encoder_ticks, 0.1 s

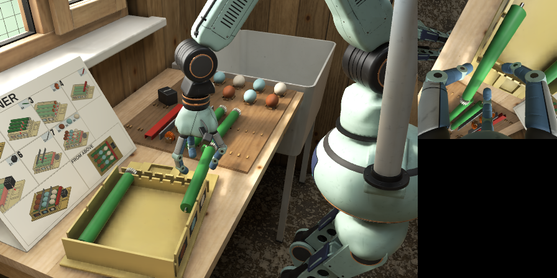R joints -40 22 117 -5 35 34, 317 285 100, -1 3 -100, 98 18 0, 60, tips 0 -38 146, 33 19 147, -33 19 147. Torso joints 291. Base. Camera -12 955 650, 34 -77 -55, -91 -41 0
1593,2303,3381,1991,2441,2432,60,0,-38,146,33,19,147,-33,19,147,291,0,0,2048

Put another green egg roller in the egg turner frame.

1592,2310,3378,1985,2440,2439,60,0,-38,146,33,19,147,-33,19,146,291,0,0,2048
